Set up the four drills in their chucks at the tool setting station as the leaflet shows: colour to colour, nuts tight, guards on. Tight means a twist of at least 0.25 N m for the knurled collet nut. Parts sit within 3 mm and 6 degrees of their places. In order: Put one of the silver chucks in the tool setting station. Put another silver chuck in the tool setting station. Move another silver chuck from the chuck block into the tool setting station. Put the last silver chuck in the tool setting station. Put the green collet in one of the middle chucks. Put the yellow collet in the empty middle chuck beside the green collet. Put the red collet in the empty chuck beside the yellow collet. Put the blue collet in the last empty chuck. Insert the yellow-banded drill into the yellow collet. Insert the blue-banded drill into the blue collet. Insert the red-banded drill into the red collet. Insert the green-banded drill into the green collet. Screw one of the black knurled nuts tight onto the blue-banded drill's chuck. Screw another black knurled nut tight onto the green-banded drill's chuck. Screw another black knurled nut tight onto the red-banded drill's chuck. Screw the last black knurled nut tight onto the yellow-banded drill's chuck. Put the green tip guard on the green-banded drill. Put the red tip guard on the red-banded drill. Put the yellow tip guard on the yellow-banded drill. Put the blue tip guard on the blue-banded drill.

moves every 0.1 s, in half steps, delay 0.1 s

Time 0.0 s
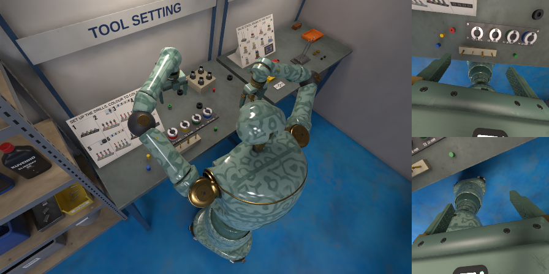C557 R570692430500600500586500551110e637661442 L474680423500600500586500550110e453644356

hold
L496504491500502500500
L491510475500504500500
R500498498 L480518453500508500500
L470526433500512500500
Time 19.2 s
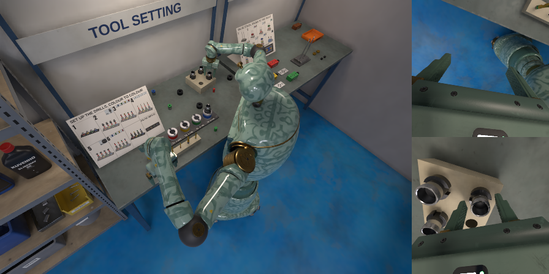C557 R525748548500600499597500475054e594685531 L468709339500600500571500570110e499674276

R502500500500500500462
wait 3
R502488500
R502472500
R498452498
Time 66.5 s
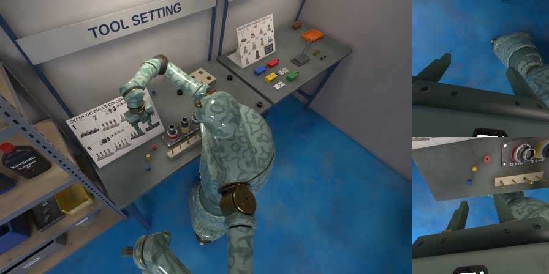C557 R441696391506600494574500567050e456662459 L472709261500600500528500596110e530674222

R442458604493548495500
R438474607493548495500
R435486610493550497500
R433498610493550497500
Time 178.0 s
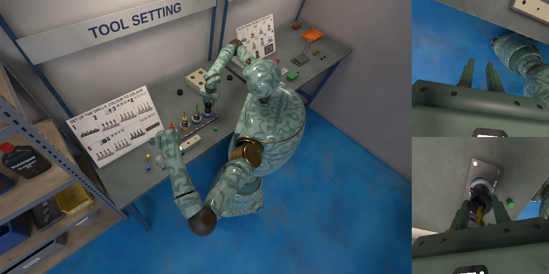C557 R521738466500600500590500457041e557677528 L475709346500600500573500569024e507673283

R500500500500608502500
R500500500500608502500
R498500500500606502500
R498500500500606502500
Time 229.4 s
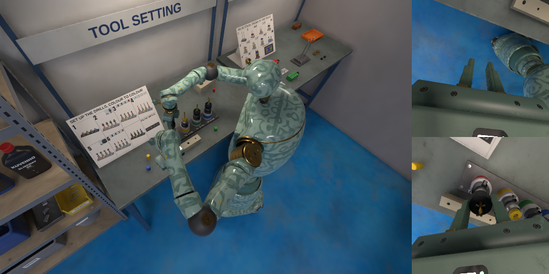C557 R467734424500600500520500598042e518681475 L475709346500600500573500569024e507674283

R502506500
R502506502
R500504502
R500502500
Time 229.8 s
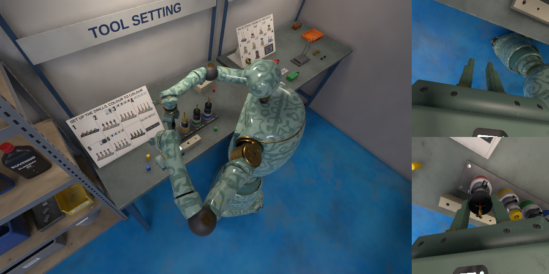C557 R467736424500600500520500598042e518682475 L475709346500600500573500569024e507674283

R502502498
R502502500
R500502500
R500502500
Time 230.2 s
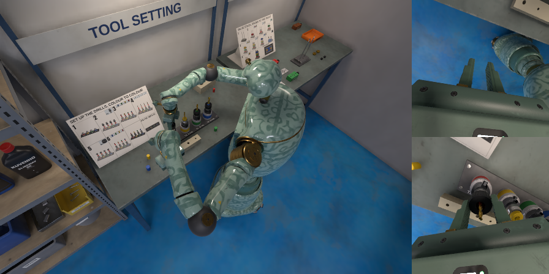C557 R467736424500600500520500598042e518682475 L475709346500600500573500569024e507674283

R502502500
R502502500
R502502502
R502502500
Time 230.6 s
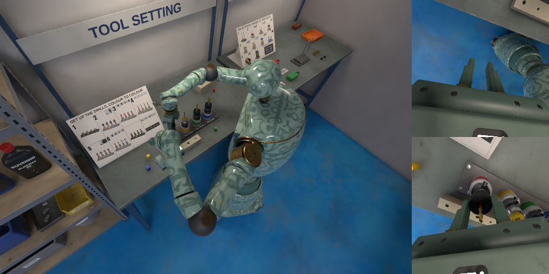C557 R467737424500600500520500598042e518683475 L475709346500600500573500569024e507674283

R502502500
R502504500
R502506500
R502498500
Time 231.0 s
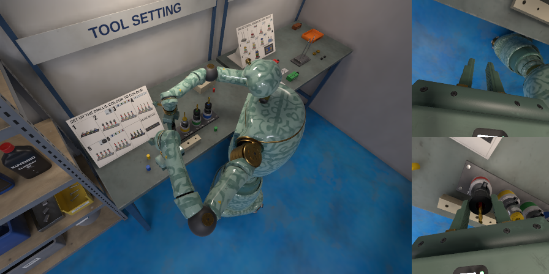C557 R467738424500600500520500598042e518683475 L475709346500600500573500569024e507674283

hold
hold
hold
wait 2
R502498498500548500500
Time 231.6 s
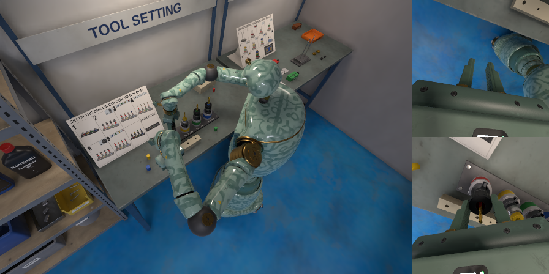C557 R467738424500600500520500598042e518683475 L475709346500600500573500569024e507674283

R502498498500598500500
R502500498500616500500
R502500498498616500500e500524498
R502500498498616502500
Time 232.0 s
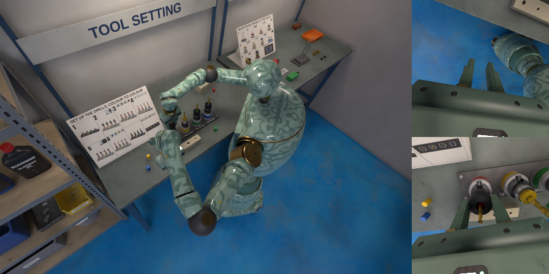C557 R467738424500600501578499562042e518684474 L475709346500600500573500569024e507674283

R502500498498618502500
R502500498498618502500
R502500498500616502500
R502500498500616500500e499504496
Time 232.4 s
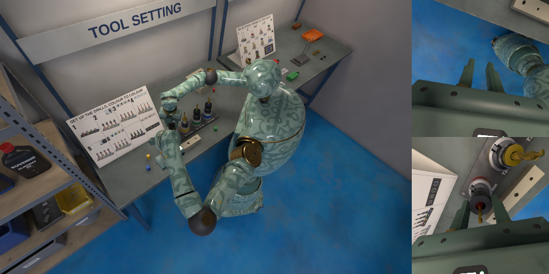C557 R468738424500600501598500478042e518689474 L475709346500600500573500569024e507674283

R502500498498618500500
R502500498500618502500e500506500
R501500496500616502500e500498498
R501500496500616502500
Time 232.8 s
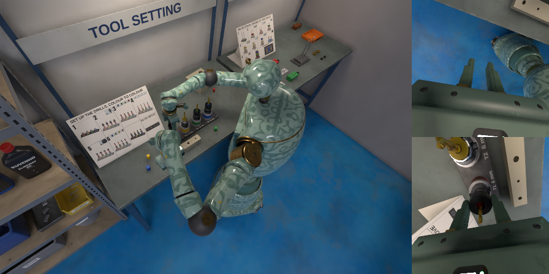C557 R468738424501600500544500410042e518690474 L475709346500600500573500569024e507674283

R502500498500616500500e500502498
R500500498500616500500e500498500
R500500498500616500500
R502500498500616502500e500502500
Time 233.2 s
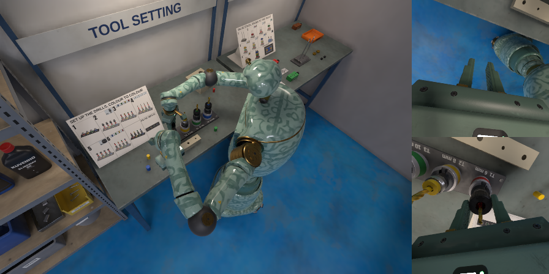C557 R468738424501600500458500409042e518690474 L475709346500600500573500569024e507674283

R502500498500616502500e498492500
R500500498500616500500
R500500498500616500500e499502496
R500500498500616500500e500496500
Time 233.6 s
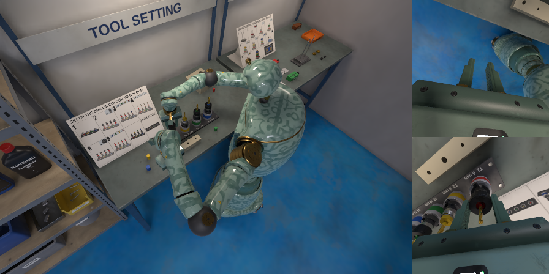C557 R467738423500600500403500475042e518690474 L475709346500600500573500569024e507674283

R500500498500612500500
R500500498500590500500e502504500
R502500498498562500515
R502500498498532500511
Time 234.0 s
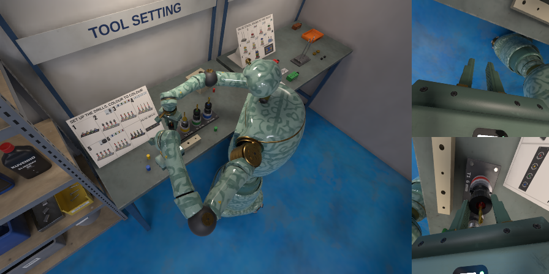C557 R467738423500600500412500548042e518690473 L475709346500600500573500569024e507674283

R500500500500510500500
hold
hold
hold
R502498500500450500500
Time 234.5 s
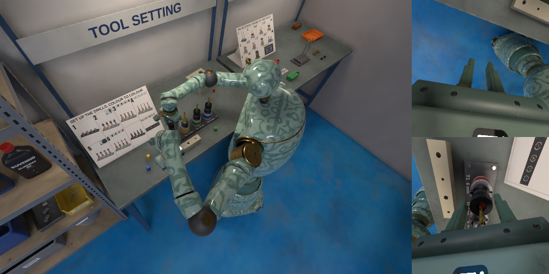C557 R467738423500600500417500555053e518691473 L475709346500600500573500569024e507674283

R502498502500402500500
R500498502500386500500
R500500502500384500500
R500498500500382500500
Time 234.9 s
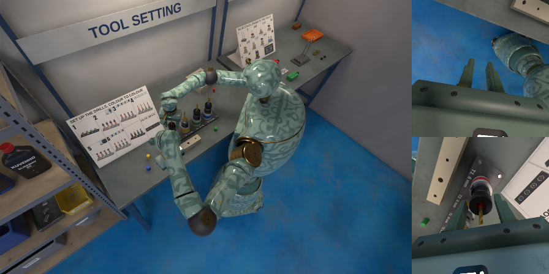C557 R467738423500600500400500500053e518687474 L475709346500600500573500569024e507674283

R500498500500384500500
R502498502500384498500
R502498502500384498500
R500498500500384500500
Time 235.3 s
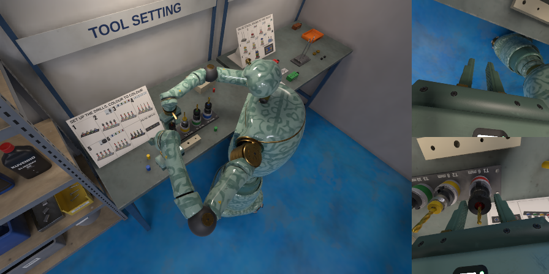C557 R468738423501600500438500422053e518682474 L475709346500600500573500569024e507674283

R500500500500384500500
R500498500500384500500
R502498500500384500500
R502498500500384500500
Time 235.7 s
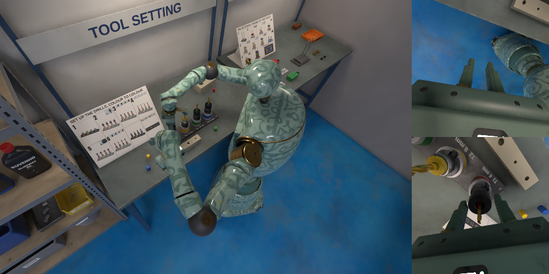C557 R467738423501600500521500402053e518678474 L475709346500600500573500569024e507674283

R500500500500384500500e500494500
R500498500500384498500
R500498500500384498500
R500498500500384500500
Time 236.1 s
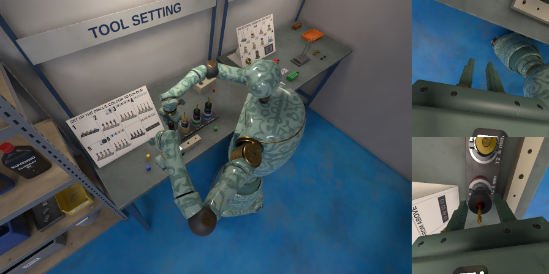C557 R467738423501600501589500455053e518676473 L475709346500600500573500569024e507674283

R502500500500384500500
R502500502500384500500
R500498500500384498500
R500498500500384498500
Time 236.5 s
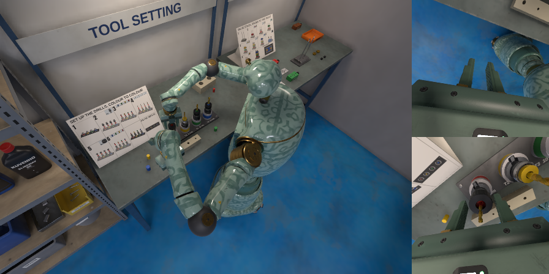C557 R468738423500600500591500541053e519673473 L475709346500600500573500569024e507674283

R500498500500390500500
R502498502500412500500
R502500502500438500500
R500500500500468500500
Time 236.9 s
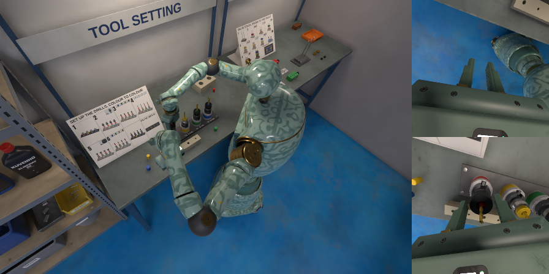C557 R467738423500600500534500594053e519671473 L475709346500600500573500569024e507674283

R500498500500490500460
R502498500500500500460
R502500500500502500460
R502500498500500500490
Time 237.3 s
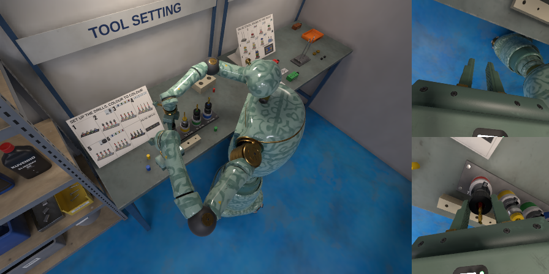C557 R467738424500600500520500598041e519671473 L475709346500600500573500569024e506674283

R502500498502500500490
R502500500502500500490
hold
hold
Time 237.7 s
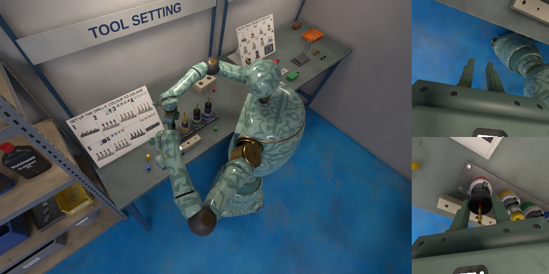C557 R467738423500600500520500598042e519670473 L475709346500600500573500569024e506674283

hold
hold
R502500500500550500500e498512502
R502500500500600500500
R502500500500616500500
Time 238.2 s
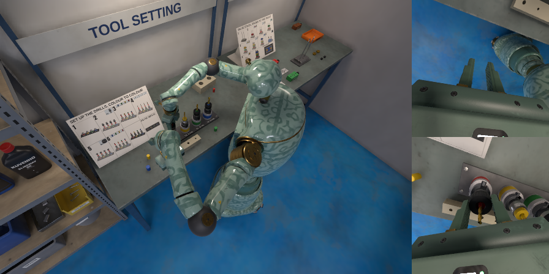C557 R467738424500600500544500590042e519671473 L475709346500600500573500569024e507674283

R502500498500616500500
R502500498498616500500
R502500498498616500500
R502500498498616500500
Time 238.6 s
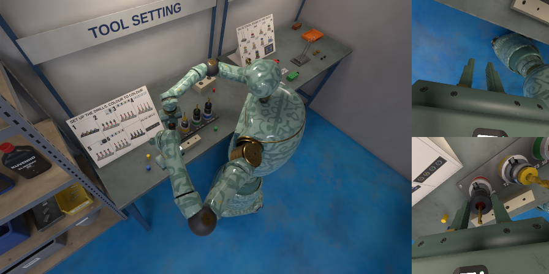C557 R468738424500600500598500522042e518673473 L475709346500600500573500569024e507674283

R500500498500616500500
R500500498500616500500
R499500496498616502500e499520504
R500500498498616502500
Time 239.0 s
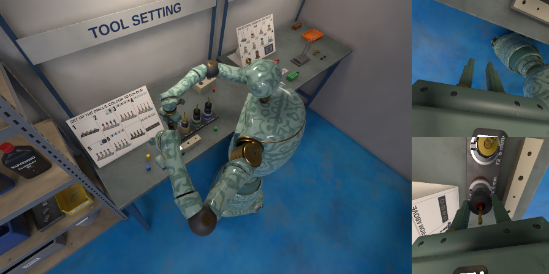C557 R468738424501600501578500438042e518675473 L476709346500600500573500569024e507674283

R500500498498616502500
R500500498500616502500
R500500498500616500500
R500500498498616500500
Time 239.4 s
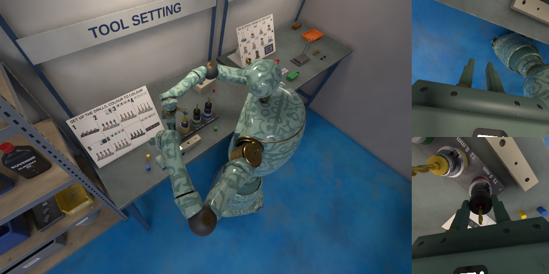C557 R468738424501600501501501400042e518679474 L476709346500600500573500569024e507674283

R500500498498616502500
R500500498500616502500e500526502
R500500498500618500500
R500500498498618500500
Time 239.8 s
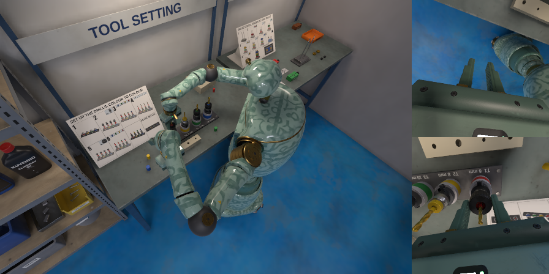C557 R468738423501600501423501436042e518683474 L475709346500600500573500569024e507674283

R500500498498616502500
R500500498498616502500
R500500498498612500500
R500500498498588500500
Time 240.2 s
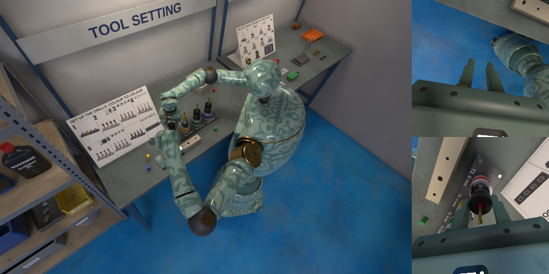C557 R468738423501600500402501519042e518687474 L475709346500600500573500569024e507674283

R502500498500560502515
R502500498500532502511
hold
hold
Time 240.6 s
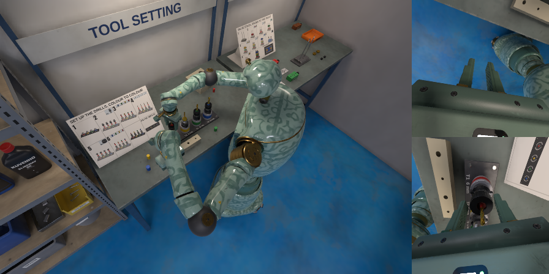C557 R467738423500600500417500555053e518689474 L475709346500600500573500569024e507674283

hold
hold
hold
R500500502500452500500
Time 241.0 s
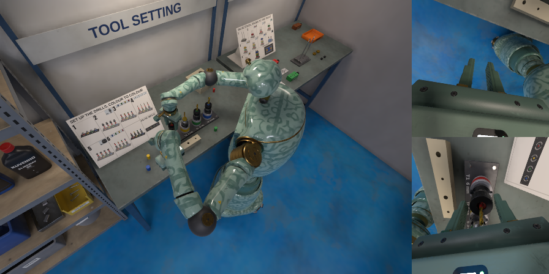C557 R467738423500600500417500555053e518689474 L475709346500600500573500569024e507674283

R500500502500402500500
R500498500500384500500
R502498500500384500500e500484502
R500498500500384500500
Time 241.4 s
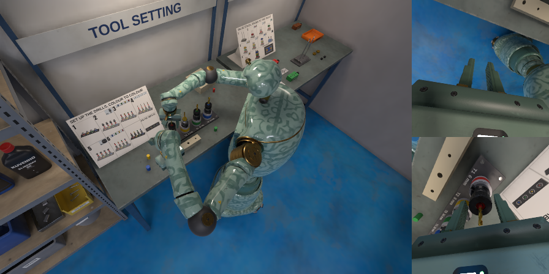C557 R467738423500600500401500488053e518686474 L475709346500600500573500569024e507674283

R500498502500384498500
R500498502500384498500
R502498500500384500500
R502498500500384500500
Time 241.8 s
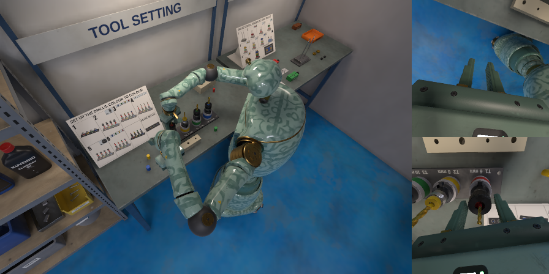C557 R467738423501600500446501416053e518682474 L475709346500600500573500569024e507673283

R500498500500384500500
R500498500500384500500e500488498
R500500500500384500500
R500498500500384500500
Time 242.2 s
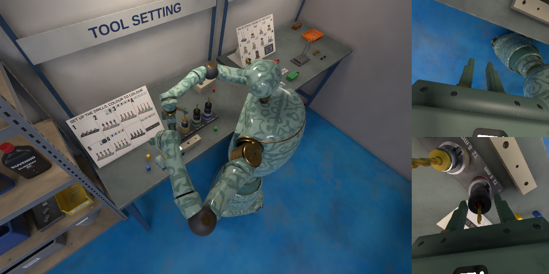C557 R468738423501600501532500405053e518678474 L475709346500600500573500569024e507674283

R500498500500384500500
R502500500500384498500
R502498500500384498500
R500498500500384500500
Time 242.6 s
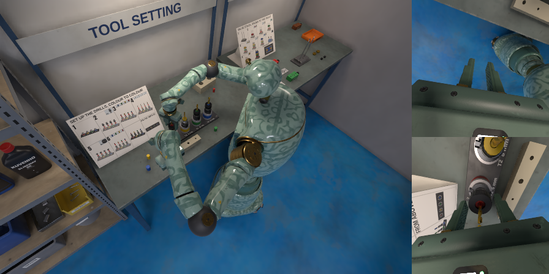C557 R467738423501600501594500465053e518675473 L475709346500600500573500569024e507674283

R500498502500384500500
R500498500500384500500e500498502
R500500500500384498500
R502500500500384498500
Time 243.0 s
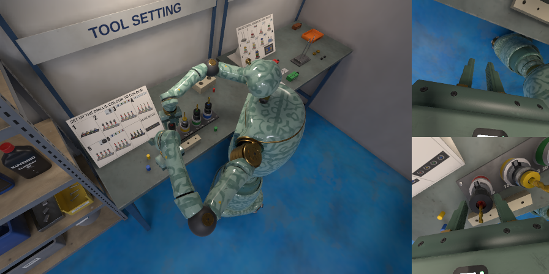C557 R467738423500600500586500551053e518673473 L475709346500600500573500569024e507674283

R502498500500388500500
R500498502500410500500
R500498502500440500500
R500500500500470500500
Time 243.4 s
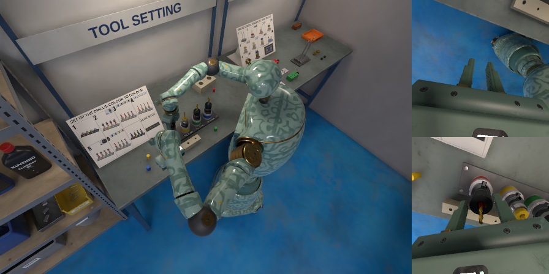C557 R467738423500600500528500596053e519671473 L475709346500600500573500569024e506674283

R502500500500490500460
R502500500500498500460
R502498500500500500460
R502498498500502500490
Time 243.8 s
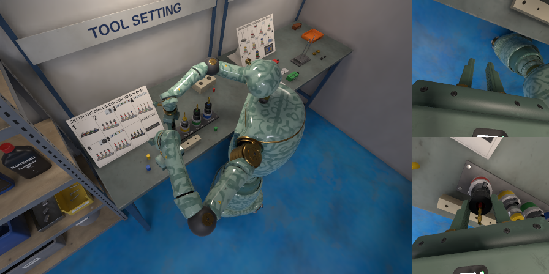C557 R467738424500600499520501598041e519671473 L475709346500600500573500569024e506674283

R502498498500502500490
R502498500500500500490
hold
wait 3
R502498498502550500500
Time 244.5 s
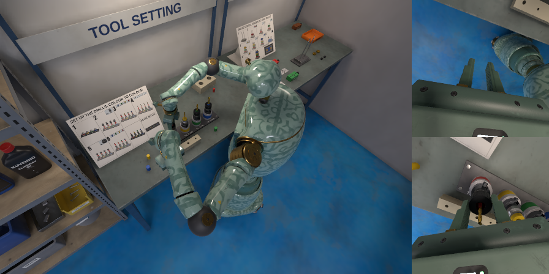C557 R467738424500600499520501598042e519671473 L475709346500600500573500569024e506674283

R502498498500598500500
R502500500500614500500
R502500500498616500500
R502500498498618500500e499516504
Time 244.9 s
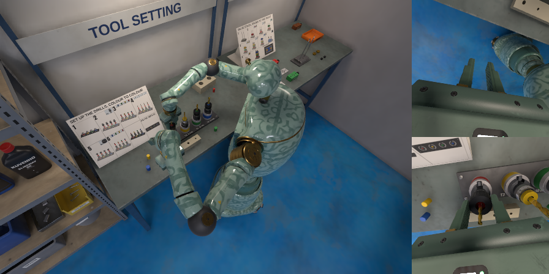C557 R467738424500600501578500562042e519672473 L475709346500600500573500569024e506674283

R502500498500618500500
R500500498500616502500
R500500498498616502500
R500500498498616502500
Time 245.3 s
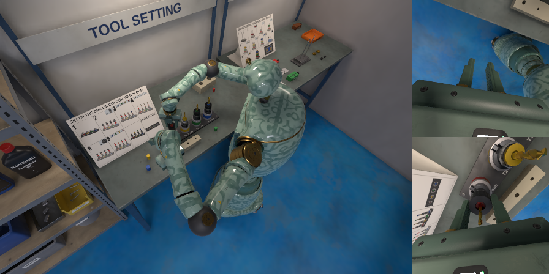C557 R468738424501600501597500478042e518674473 L476709346500600500573500569024e507674283

R500500498498616502500
R500500498500616502500e498518502
R500500498500616502500
R500500498498616502500
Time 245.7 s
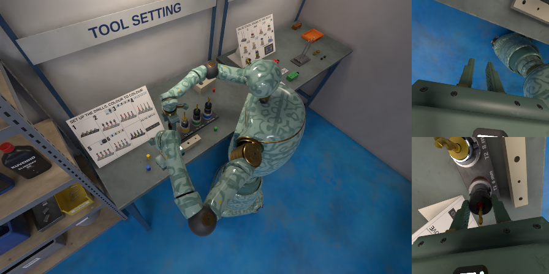C557 R468738424501600501544501410042e518677474 L476709346500600500573500569024e507674283

R500500498498616502500
R498500498498616502500
R498500498500616500500
R498500498500618500500e502524500
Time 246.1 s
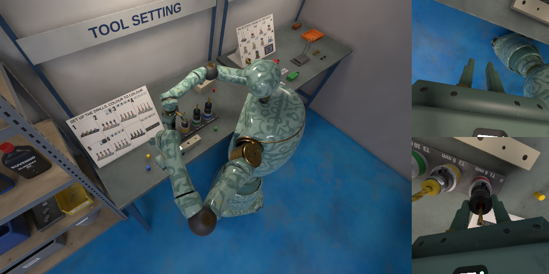C557 R468738423501600500458501409042e518680474 L476709346500600500573500569024e506674283

R500500498500618502500
R500500498498616502500
R500500500498616502500
R500500498500616500500
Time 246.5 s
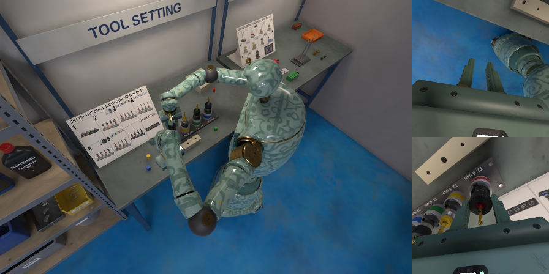C557 R468738423501600500403501476042e518685474 L475709346500600500573500569024e507673283

R500500498500612500500
R502500500500588502500
R502500500498560502514
R502500500498532500511
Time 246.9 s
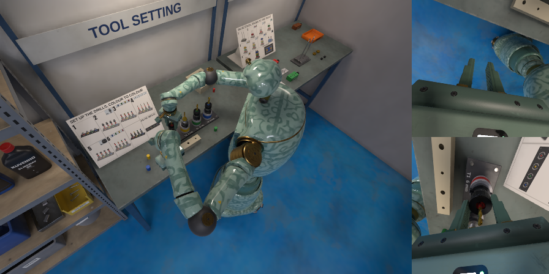C557 R467738423500600500412500547042e518688474 L475709346500600500573500569024e507673283

hold
R500498500500502500500
hold
hold
